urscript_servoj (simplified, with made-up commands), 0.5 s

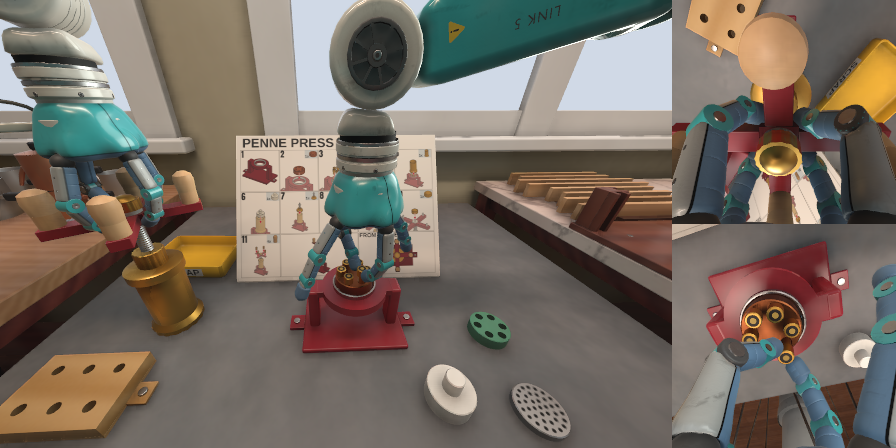R joints 88 28 -88 99 -93 75 57, 395 -32 122, 0 -1 -100, -85 -53 0, 9, tips 0 -10 123, 82 0 119, 0 12 123, -82 0 119. L joints 75 66 -72 114 -90 83 140, 423 257 181, 0 -1 -100, 22 97 -1, 29, tips 0 19 122, 23 0 122, 0 -23 122, -19 0 122. Torso joints 445. Base. Head 0 28. Camera 169 0 306, 88 0 -47, 0 -100 0
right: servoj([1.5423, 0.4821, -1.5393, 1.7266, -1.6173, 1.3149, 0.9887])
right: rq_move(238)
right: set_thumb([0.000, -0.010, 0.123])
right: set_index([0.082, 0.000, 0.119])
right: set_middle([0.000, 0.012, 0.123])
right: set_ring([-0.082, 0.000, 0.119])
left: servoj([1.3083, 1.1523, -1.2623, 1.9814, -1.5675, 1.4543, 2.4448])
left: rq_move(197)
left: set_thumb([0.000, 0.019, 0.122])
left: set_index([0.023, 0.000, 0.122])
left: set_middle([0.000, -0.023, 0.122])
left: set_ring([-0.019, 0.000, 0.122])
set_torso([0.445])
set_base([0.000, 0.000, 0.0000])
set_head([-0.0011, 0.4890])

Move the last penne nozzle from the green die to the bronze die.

right: servoj([1.5238, 0.4707, -1.5536, 1.7144, -1.6389, 1.3006, 0.9888])
right: rq_move(255)
right: set_thumb([0.000, -0.005, 0.120])
right: set_index([0.081, 0.000, 0.119])
right: set_middle([0.000, 0.004, 0.119])
left: servoj([1.3114, 1.1544, -1.2594, 1.9830, -1.5627, 1.4577, 2.4451])
left: rq_move(227)
left: set_thumb([0.002, -0.008, 0.104])
left: set_index([-0.024, -0.005, 0.072])
left: set_middle([0.005, 0.024, 0.071])
left: set_ring([0.018, -0.008, 0.091])
